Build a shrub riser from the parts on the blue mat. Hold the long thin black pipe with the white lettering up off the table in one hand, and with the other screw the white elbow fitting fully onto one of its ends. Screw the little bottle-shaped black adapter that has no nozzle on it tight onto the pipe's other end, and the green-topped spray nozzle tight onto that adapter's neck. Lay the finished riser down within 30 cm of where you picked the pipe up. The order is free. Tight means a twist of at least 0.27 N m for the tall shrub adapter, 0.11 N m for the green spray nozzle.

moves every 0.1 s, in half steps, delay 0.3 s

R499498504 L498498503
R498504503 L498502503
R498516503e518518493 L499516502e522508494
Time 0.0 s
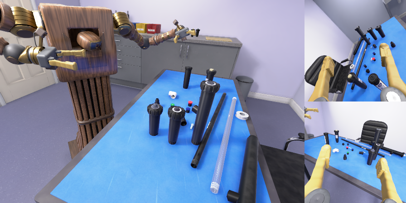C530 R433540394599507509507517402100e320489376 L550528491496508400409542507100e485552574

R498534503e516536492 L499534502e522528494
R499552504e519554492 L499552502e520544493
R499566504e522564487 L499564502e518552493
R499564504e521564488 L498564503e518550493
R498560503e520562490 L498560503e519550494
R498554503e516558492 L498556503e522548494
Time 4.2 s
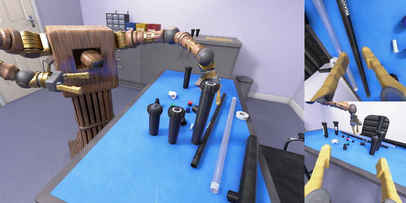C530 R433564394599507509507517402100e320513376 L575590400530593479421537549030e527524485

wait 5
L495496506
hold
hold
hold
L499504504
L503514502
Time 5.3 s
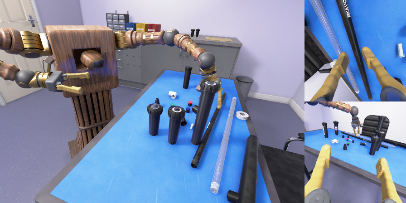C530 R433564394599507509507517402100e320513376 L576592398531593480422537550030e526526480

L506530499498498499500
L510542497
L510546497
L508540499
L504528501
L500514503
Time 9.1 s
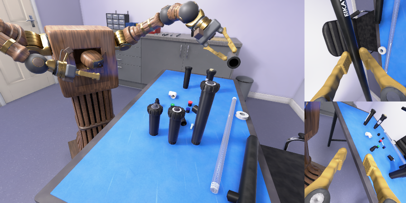C530 R439566415575545548564468430038e340490382 L565527384569556453444582514019e518498489

R545464449453520475500e475646439 L407496491506512502500e494514461
R550454443457526468500e502622457 L404504491509514504500e491510456
R562436434452534457500 L387510491514516505500e483502450
R569420424450544450500 L368518487518520509500e473494443
R566408417451554446500 L356528485524522511500e466492435
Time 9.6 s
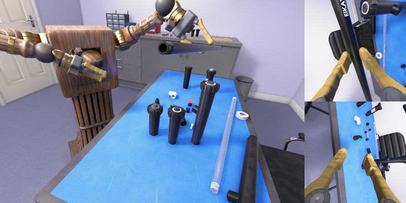C530 R450561405586547521550433445038e333514371 L543523381565556449447582522019e517496487

R554410418453562450500 L354536486528524516500e464496428
R532422419457568458500 L354542486531524518500e461502421
R508442426459574472500 L355550484533524522500e459508417
R484468434464578488500 L355556484535524523500e457516411
R468494446468580506500 L359560482537526527500e455526407
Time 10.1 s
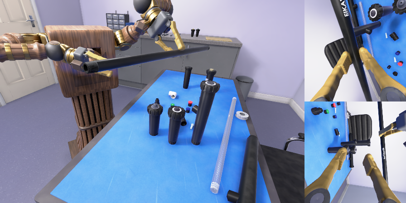C530 R462546390596521481512409461038e340529366 L519528378555567450446574540019e512493482

R461518459472578521500 L362564482539526529500e451536401
R464530471476568529500 L370564481537524530500e451544401
R480534480479554532500 L383560483536522529500e450548406
R495530484484538525500 L404550486531518525500e455548419
R508522486490522517500 L429538492523514519500
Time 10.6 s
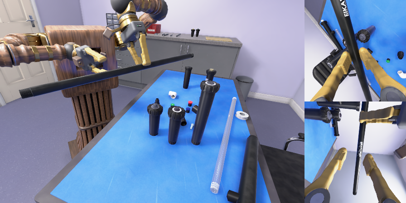C530 R458543377570508429496401484038e364530367 L488542374531588464444548568019e502495464

R511514488496512509500 L455524497515508514500
L474510501
hold
L495498504
L498498503
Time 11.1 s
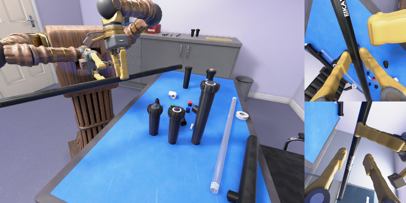C530 R458547374556510418505401491038e374530369 L475549371517596476446529579019e497499456

hold
hold
hold
hold
R498496506 L499498504
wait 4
R502500497
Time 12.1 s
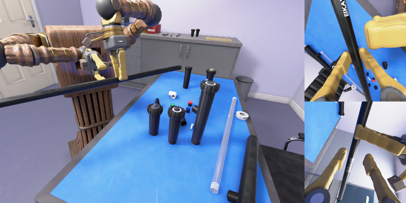C530 R458547374556511418506401491038e374529369 L474550371516596477446528579019e496500455

R508504489
R517506473
R525510463
R528508459
R526508462
R519504472
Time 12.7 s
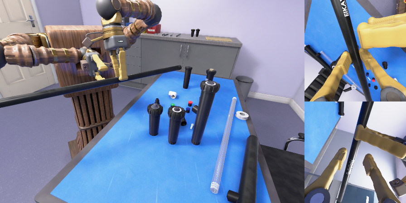C530 R461548370556510418506401491038e374530369 L474550371516596477446528579019e496500455

R513502482
R506500492
hold
hold
hold
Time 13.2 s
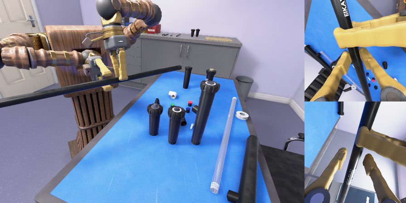C530 R465550364556511418506401491038e373530369 L474550371516596477446528579019e496500455

R499498502500500500462
hold
hold
hold
R499498504
hold
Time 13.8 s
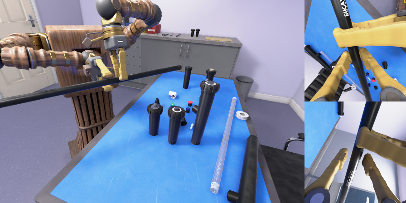C530 R465550363556511418506401491020e373530369 L474550371516596477446528579019e496500455

hold
hold
L498498503500500500523
hold
hold
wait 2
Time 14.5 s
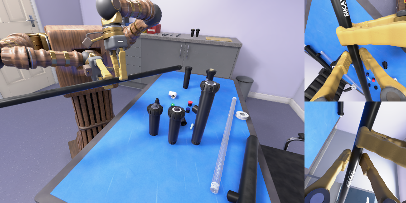C530 R465550363556511418506401491020e373530369 L474550371516596477446528579021e496500455

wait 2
L496498505
L495490506
L494476511
R498496503 L495462524501506506500
R496496502501500498500 L497450540503516512500
R488494496508504499500 L508454563505534521500e551518533
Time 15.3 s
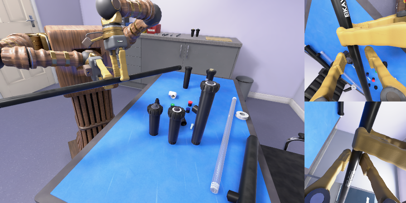C530 R465550363556511418506401491020e373530369 L474549371516596477446528579042e496499455

R475492487521510495500 L521466585506554529500e579538551
R457488473536518495500 L538490600506576532500e595560563
R440484463552526491500 L556516606507594528500e597580564
R426480455564532490500 L568544600506606519500
R418476449571536488500e441504489 L578568590502610507500
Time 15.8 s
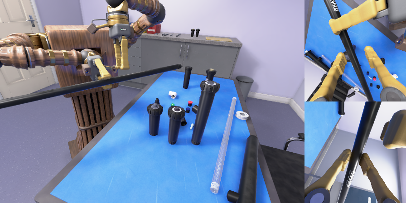C530 R464549362555514417505401487020e371530368 L475541379504597477456522587042e503498462

R415474447576536489500e440506490 L580588577501610496500
R414474448577536487500 L582602568499608484500
R415474450577536487500 L579610561498606476500
R414476451577538487500 L576614559499604472500e524562518
R417476454575538486500e457486501 L569616558500598473500e521562518
